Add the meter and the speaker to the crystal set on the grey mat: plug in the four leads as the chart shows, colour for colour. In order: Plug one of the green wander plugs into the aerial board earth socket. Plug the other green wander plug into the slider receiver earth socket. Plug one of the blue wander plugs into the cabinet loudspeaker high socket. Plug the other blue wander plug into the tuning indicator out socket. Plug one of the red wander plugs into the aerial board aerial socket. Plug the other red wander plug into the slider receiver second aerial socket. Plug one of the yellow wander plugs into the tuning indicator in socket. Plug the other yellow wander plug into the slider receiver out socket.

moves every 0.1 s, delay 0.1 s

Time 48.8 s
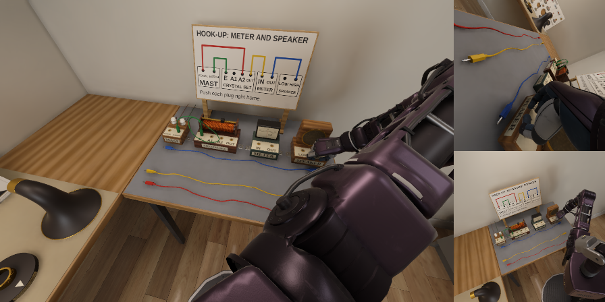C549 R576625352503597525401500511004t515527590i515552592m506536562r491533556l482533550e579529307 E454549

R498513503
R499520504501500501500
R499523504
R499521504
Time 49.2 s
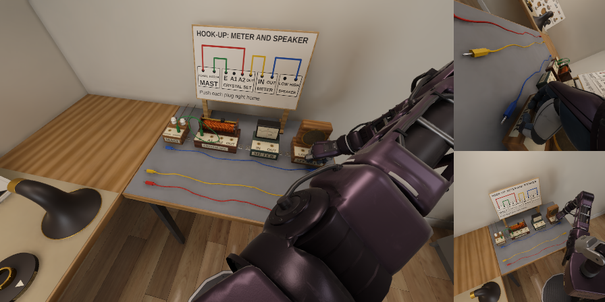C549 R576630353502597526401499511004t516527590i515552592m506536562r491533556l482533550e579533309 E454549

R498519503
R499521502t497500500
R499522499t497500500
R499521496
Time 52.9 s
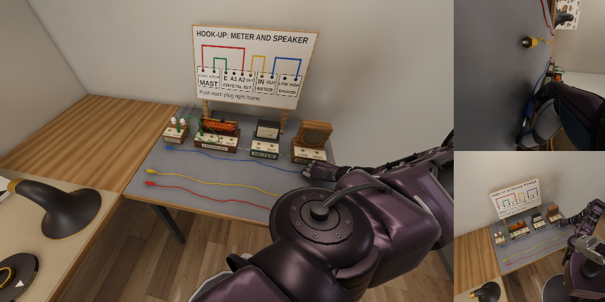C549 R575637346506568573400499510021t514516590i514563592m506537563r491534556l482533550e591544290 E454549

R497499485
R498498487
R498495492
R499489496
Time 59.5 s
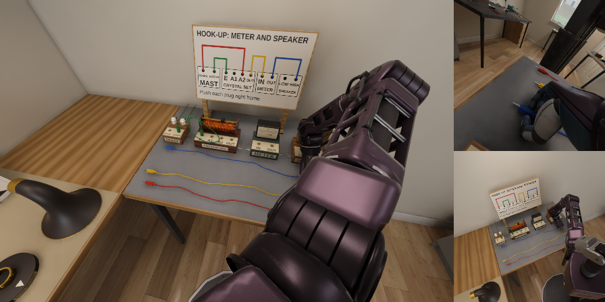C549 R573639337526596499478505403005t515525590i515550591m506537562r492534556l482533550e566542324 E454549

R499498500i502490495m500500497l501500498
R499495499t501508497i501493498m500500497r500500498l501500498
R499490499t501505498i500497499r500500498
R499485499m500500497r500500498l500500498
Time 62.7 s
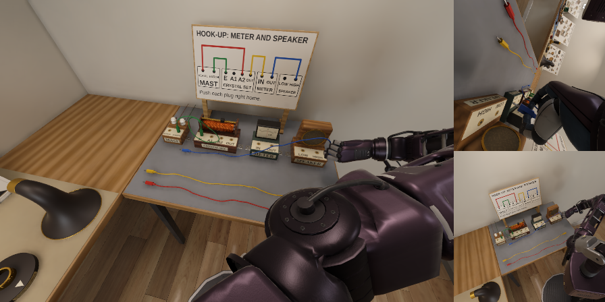C549 R577606348468548582408504462003t515527591i516548591m506538553r491535547l482535543e591532284 E454549

R499496507510521508500
R498498508510522504500t502508496r500501500
R498501508508522501500t502509495i501493496
R499504511506519499500t502510495i502492496
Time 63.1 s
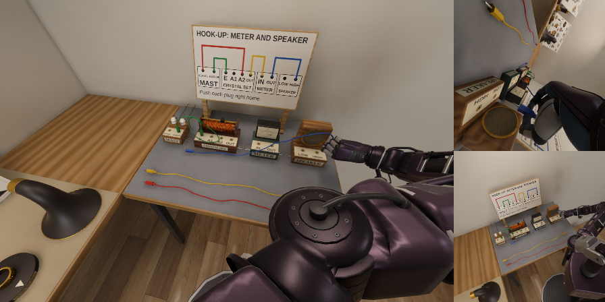C549 R578604352490532594401498490003t515527591i516548591m506538553r491536547l482535543e594538273 E454549

R499508515504515498500t502511495i502491495
R500510520502509498500t502513494i502490494
R501510522500505499500t502514493i501488493
R501508519t501511494i501490494
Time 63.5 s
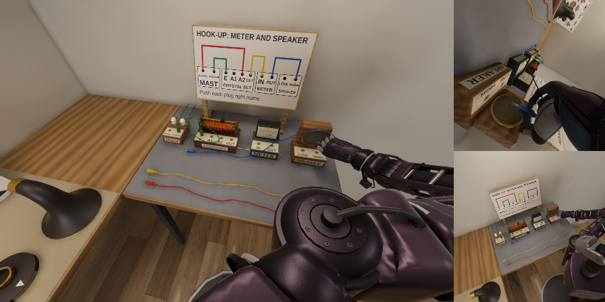C549 R579607359511526596401499512002t515528590i515547591m506538553r491536547l482535543e596548269 E454549

R500506513t501507497i501494497r500500499
Rt501506498i500495498
R499500502i498495497
Rt502506497
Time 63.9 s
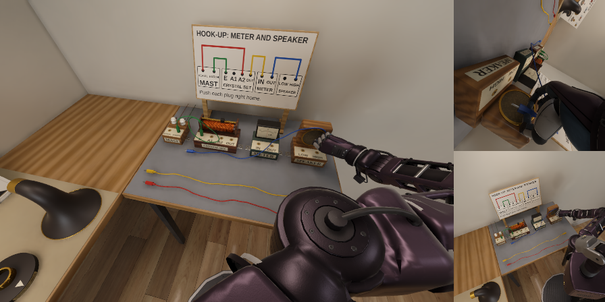C549 R580609364512526596401500513002t515528590i517548591m506538553r491536547l482535543e595550271 E454549

hold
hold
hold
hold
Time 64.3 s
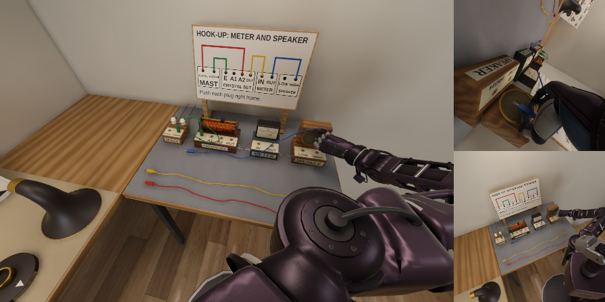C549 R580609364513526596401500513003t516527591i516547591m506538553r491536547l482535543e595550272 E454549

R498500500
hold
Ri500496498
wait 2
R499505500501500498500
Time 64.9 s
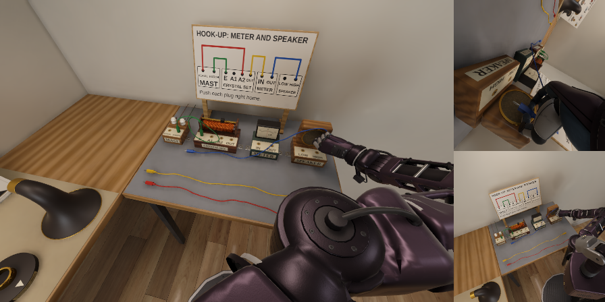C549 R580610364513526596401500513003t516527590i515548591m506538553r491536547l482535543e595550272 E454549

R500512500501500497500
R500516500501500497500
R500515500
R499510499
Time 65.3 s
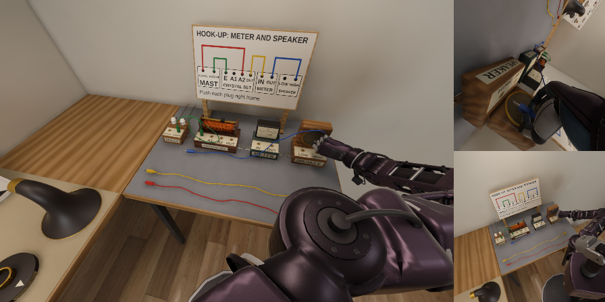C549 R580613364513525596401502513003t516527590i515548591m506538553r491536547l482535543e595553272 E454549

R499506499
hold
hold
hold
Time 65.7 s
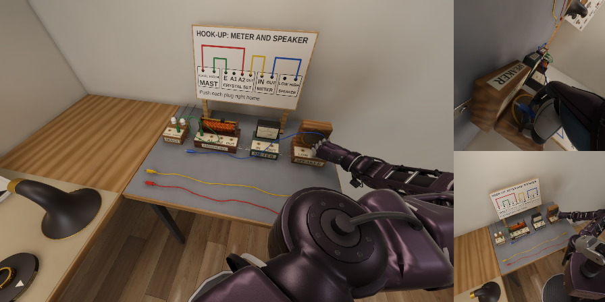C549 R580617364513524596401503513003t516527590i515548591m506538553r491536547l482535543e595555273 E454549

R498501500
R498503500
R499504500
R499505500
R499504500
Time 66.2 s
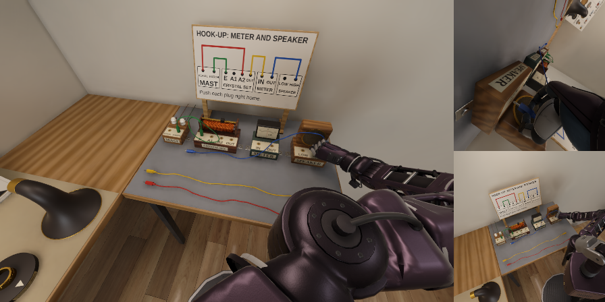C549 R580618364513525596401503513003t516527590i515548591m506538553r491536547l482535543e595556273 E454549

R499503500
hold
hold
hold
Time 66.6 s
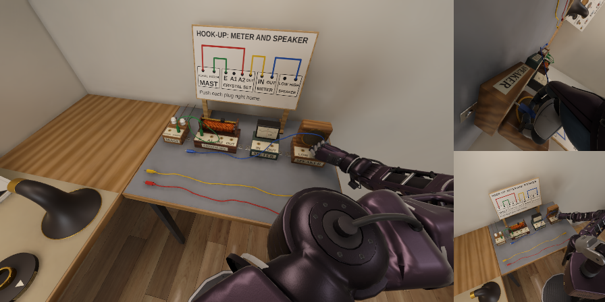C549 R580619364513524596401503513003t516527590i515548591m506538553r491536547l482535543e595557273 E454549

Rt500510496i501492497
R499501500500500501500t500511495i502491496
R499502500
R499503500500500502500i502490495
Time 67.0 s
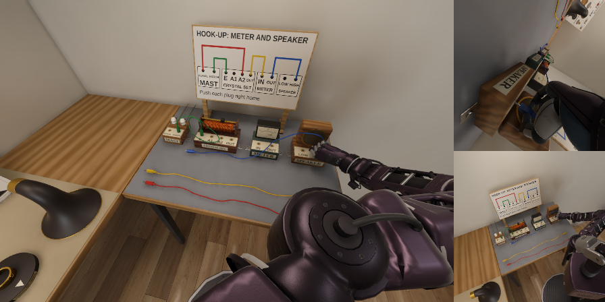C549 R580619364513525596401501513002t515528590i517548591m506538553r491536547l482535543e595558274 E454549

R500504500t502513493i501488493
R501505500500500501500t502515492i501486492
R501506500500500501500t503516490i502484490
R500506500t503518489i503482488
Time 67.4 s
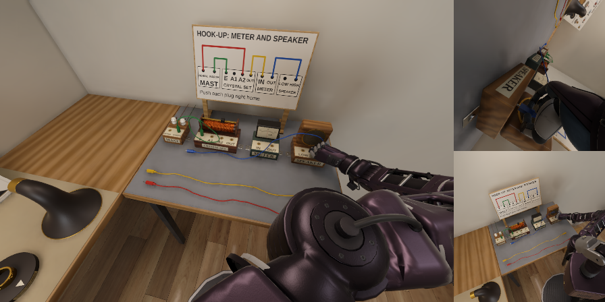C549 R581620364512525596401499513001t514529590i516548591m506538553r491536547l482535543e595559274 E454549

R500506500500500501500t504520488i504481487
R500506500t505520487i505480486
R501507500t505520487
R501508500499500501500
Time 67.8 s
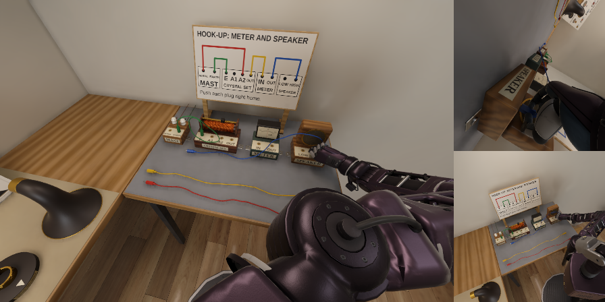C549 R581622364512524596401497513000t513530589i515548591m506538553r491536547l482535543e595560275 E454549

R501509500
R501508501500500501500
R500506500
hold
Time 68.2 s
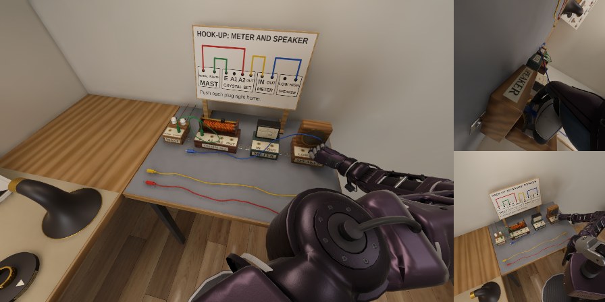C549 R581623365511525596401495512000t512530589i515548591m506538553r491536547l482535543e595562276 E454549

hold
R500503500t504510495i503489494
R500501500t501500500i500499500
R500500498t500498500i500502500
R500499497t501496501i500503500
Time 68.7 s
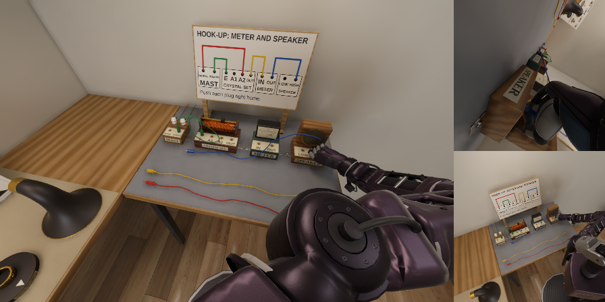C549 R581623364511525596401496512001t512529589i515549592m506538553r491536547l482535543e594561276 E454549

Rt500492500i499508499m500499502r500500501l500500501
Rt501493501i499508499m500499506r500498505l500498504
Rt501496500m500498506r500499504l500499503
Rt502499501i500502500m500500506r500498504l501498503
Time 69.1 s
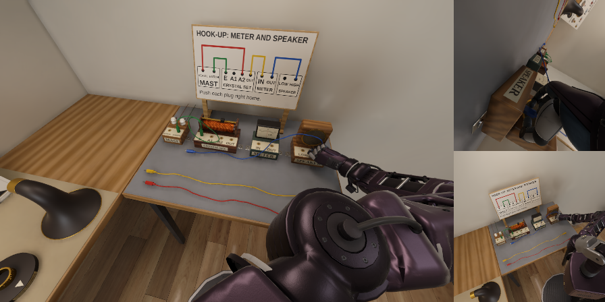C549 R581623363511525596401496513012t512522590i514557591m506537555r492535548l482534544e594561274 E454549

Ri500499500r500499504l501499504
R498497497t500495500i499503500m500501503r500500504
R497494492t500495500
R496490484
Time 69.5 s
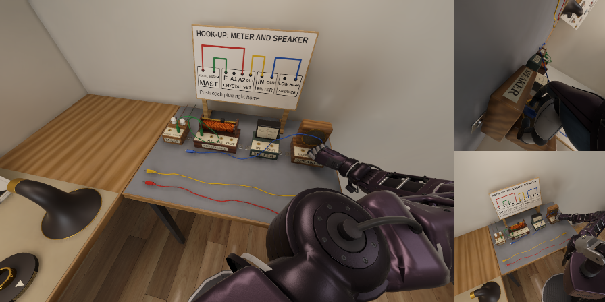C549 R581623363511525596401496513015t514520591i514559591m506537561r492534554l482532549e594561274 E454549

R494488476500500501500i500501500r500500501
R491481471499500502500
R486472472496500503500
R479461478492500505500e499453485
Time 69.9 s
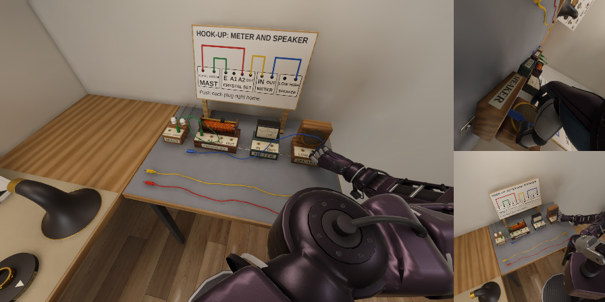C549 R578616353511526596401494513020t514517591i514562591m506537562r492534555l482532550e596552263 E454549

R470451485487499507500e495441493
R461449493484499508500e491440499
R452451498484499509500
R446458501484499509500
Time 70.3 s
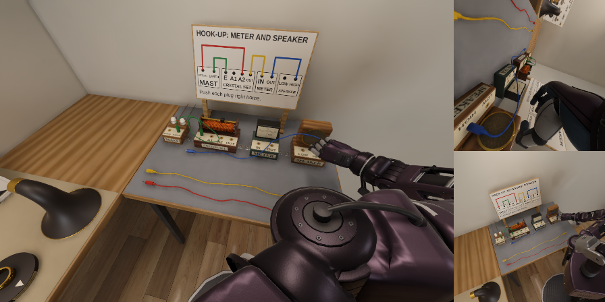C549 R568600347508542590402489514020t514516591i514562591m506537562r492534555l482532550e594534260 E454549

R441465504485498508500
R442473506486498507500
R448483507489499505500
R453489506491499504500
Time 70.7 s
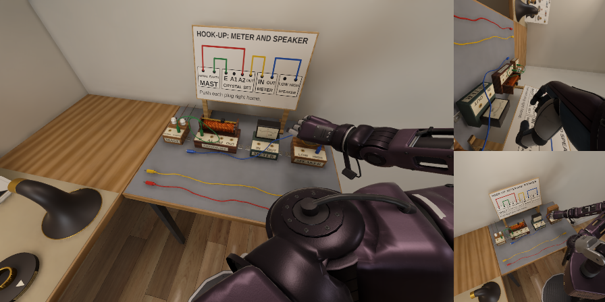C549 R546586348502561579403481516020t514516591i514562591m506537562r492534555l482532550e591522263 E454549

R451492506492498503500e516572515
R443494509492498502500e507569541
R434498514492499501500
R431502516492499501500
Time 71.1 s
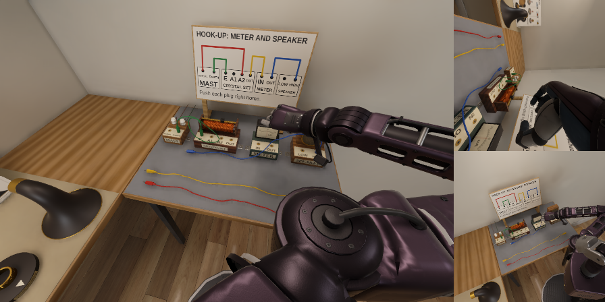C549 R526583351497571571404479517020t514516591i514562591m506537562r492534555l482532550e595546271 E454549

R432507516493499500500
R435513515494500499500
R435519516496500497500
R437524517497499496500
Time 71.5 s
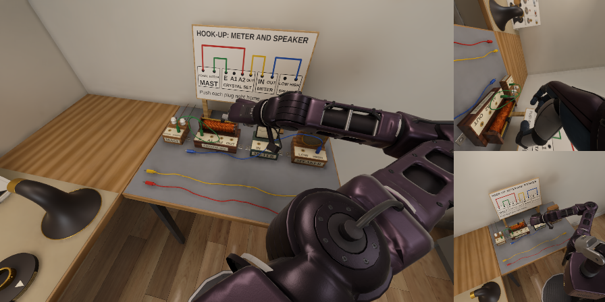C549 R499585357496577563404480518020t514516591i514562591m506537562r492534555l482532550e585554303 E454549

R440531518498499496500
R445538519498499495500
R450544519499500494500
R457550518501500493500e441503533
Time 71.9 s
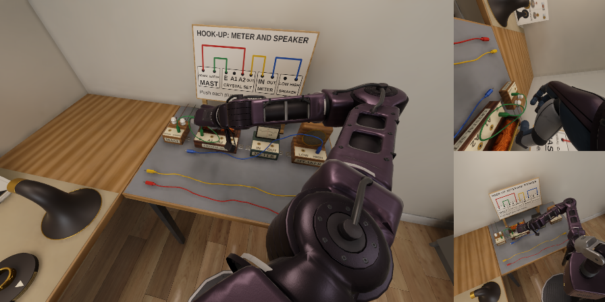C549 R475597365500580561403487518020t514516591i514562591m506537562r492534555l482532550e563552327 E454549

R465554517502500492500
R472555517502499493500
R480550514502500494500
R489538510501500495500
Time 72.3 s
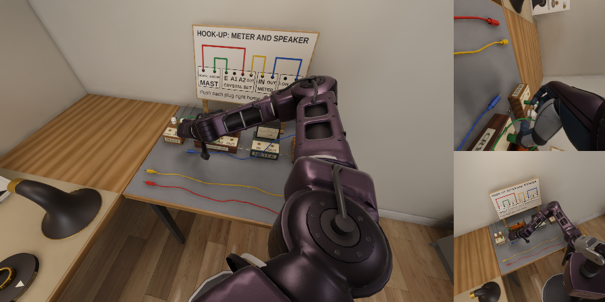C549 R460617372508578562402496517020t514516591i514562591m506537562r492534555l482532550e541555338 E454549

R495524505501500497500
hold
R500503499
hold
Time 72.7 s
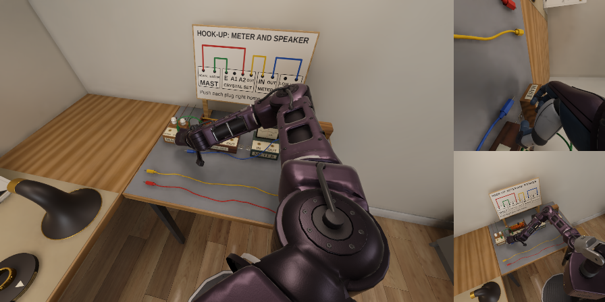C549 R457627375511577563402500518020t514516591i514562591m506537562r492534555l482532550e533560339 E454549

R501501499
hold
R502506500500498500500
R503513500500496501500
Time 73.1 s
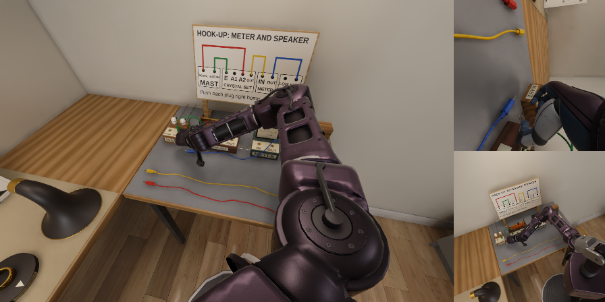C549 R457628376511577563401500517020t514516591i514562591m506537562r492534555l482532550e533560339 E454549

R504517500500496502500
R503517499500497502500
R501515499
R499511498
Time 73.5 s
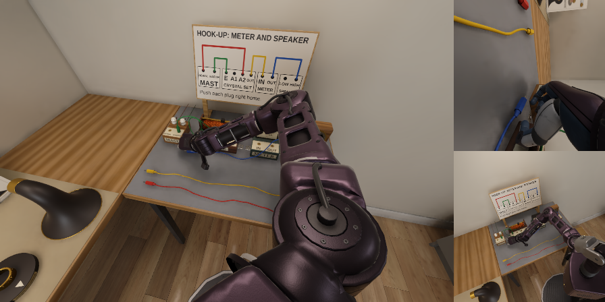C549 R458635376507577564401498513020t514516591i514562591m506537562r492534555l482532550e534563339 E454549

R499507496
R499503493
R499501489
R498500485
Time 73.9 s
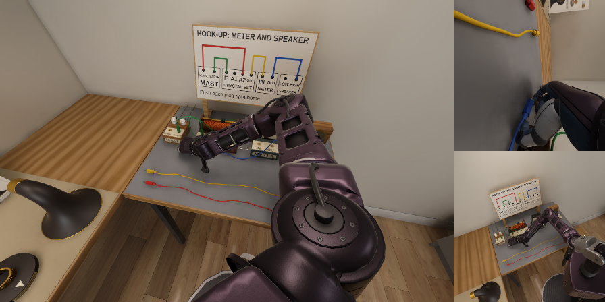C549 R458637374506577564401498512020t514516591i514562591m506537562r492534555l482532550e533566338 E454549

R498499484
R497499485
R498496488e499496501
R499493492
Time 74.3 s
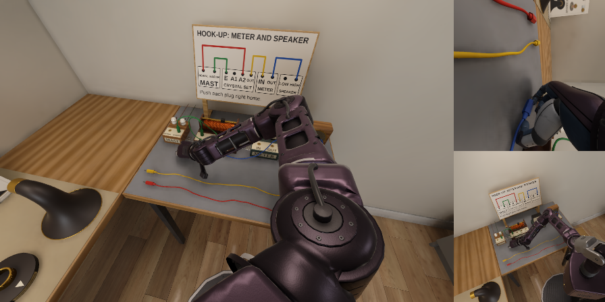C549 R457637369506577564401498513020t514516591i514562591m506537562r492534555l482532550e533566338 E454549

R499485497500501500500
R500479499499503500500
R500477500495508501500
R500479499491513502500
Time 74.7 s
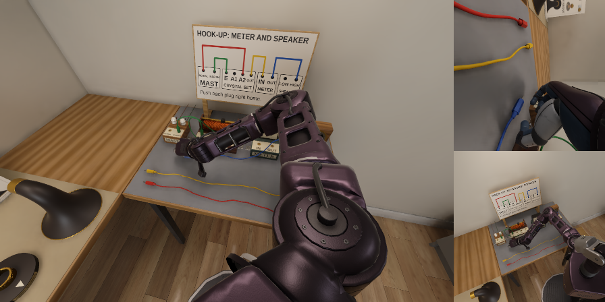C549 R457631367508578563401498515020t514516591i514562591m506537562r492534555l482532550e534563339 E454549

R499483499488518503500
R500486498487520503500
R500488498487522504500
R501490497487522505500
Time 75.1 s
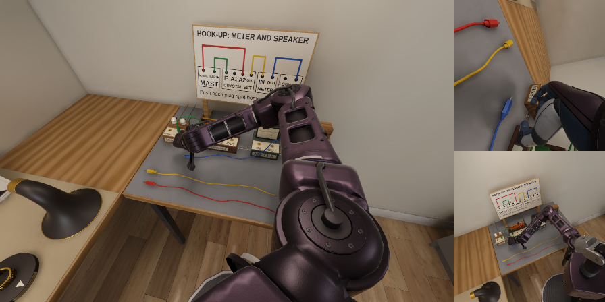C549 R457625367518587546408498539020t514516591i514562591m506537562r492534555l482532550e533560339 E454549

R502492497488522506500
R503493497488522507500e498494501
R503494497489521508500e498495501
R503494497490522508500e501499500
